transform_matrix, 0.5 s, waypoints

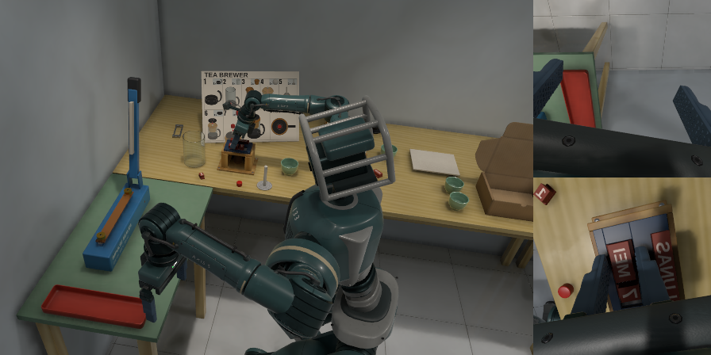R 527 -428 872, 31 7 -95, 24 -97 0, 27. L 284 435 1075, 0 0 -100, 0 100 0, 110. Base. Camera -98 962 1897, 26 -75 -61, -92 -37 7
right matrix: 0.920 0.241 0.308 0.527 0.229 -0.971 0.074 -0.428 0.317 0.003 -0.948 0.872; gripper: 0.027
left matrix: -1.000 0.001 -0.001 0.284 0.001 1.000 0.000 0.435 0.001 0.000 -1.000 1.075; gripper: 0.110
base: 0.000 0.000 0.000

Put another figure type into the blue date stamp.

right matrix: 0.943 -0.118 0.312 0.438 -0.113 -0.993 -0.035 -0.467 0.314 -0.002 -0.949 0.913; gripper: 0.035
base: 0.001 0.000 0.000
